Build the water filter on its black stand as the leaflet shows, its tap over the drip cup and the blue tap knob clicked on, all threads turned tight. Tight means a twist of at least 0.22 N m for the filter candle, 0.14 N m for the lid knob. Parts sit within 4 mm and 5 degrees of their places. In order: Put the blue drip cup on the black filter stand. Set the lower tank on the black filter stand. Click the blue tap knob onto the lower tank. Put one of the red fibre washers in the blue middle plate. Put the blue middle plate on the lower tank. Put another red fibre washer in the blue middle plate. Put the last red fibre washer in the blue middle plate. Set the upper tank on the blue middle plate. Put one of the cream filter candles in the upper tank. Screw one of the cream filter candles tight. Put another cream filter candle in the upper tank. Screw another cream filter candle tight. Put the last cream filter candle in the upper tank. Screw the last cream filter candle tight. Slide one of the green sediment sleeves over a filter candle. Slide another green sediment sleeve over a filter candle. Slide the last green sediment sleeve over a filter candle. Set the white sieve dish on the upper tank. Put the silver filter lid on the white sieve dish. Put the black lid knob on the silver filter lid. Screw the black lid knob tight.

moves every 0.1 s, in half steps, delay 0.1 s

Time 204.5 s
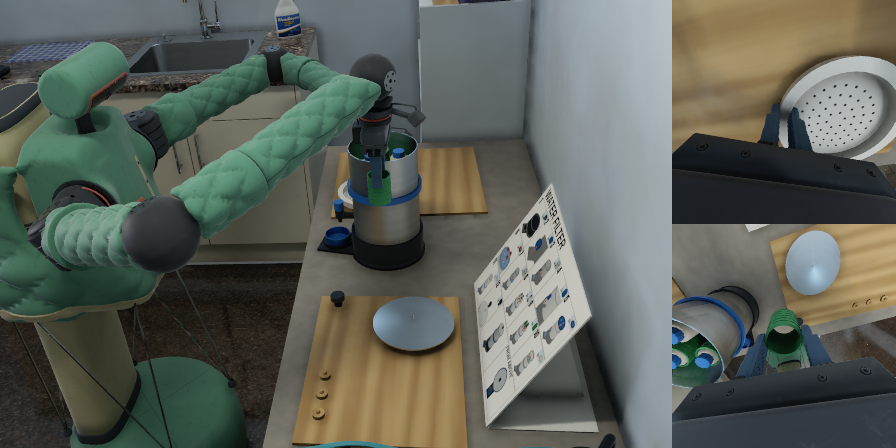C532 R505668559500600500485500401047e417637468 L507742687500600500452500412012e427681785

R526434611502512499500e562456601
R529458618500512497500e564468604
R532480621500512497500e564480607
R529506611502512499500e559494598
R524522595502512499500e552504586
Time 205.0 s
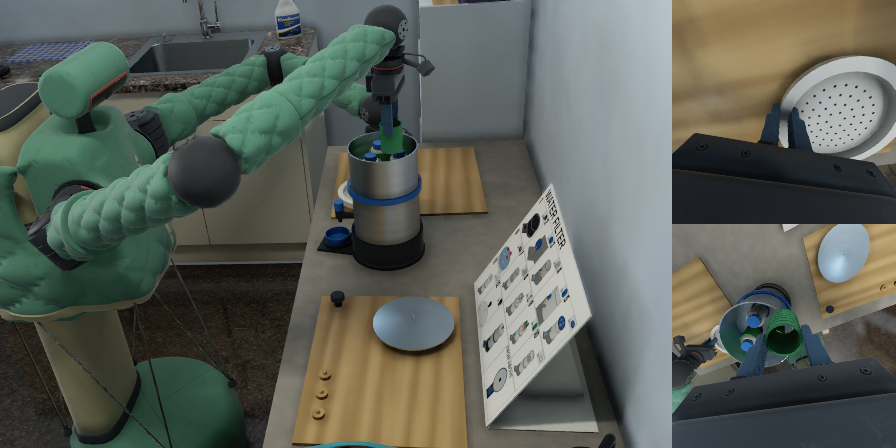C532 R514657591500600500473500404047e431625493 L507742687500600500452499412012e427681785

R515522559502508499500e538510557
R507514532
R500504510
R497500500500500500500
hold
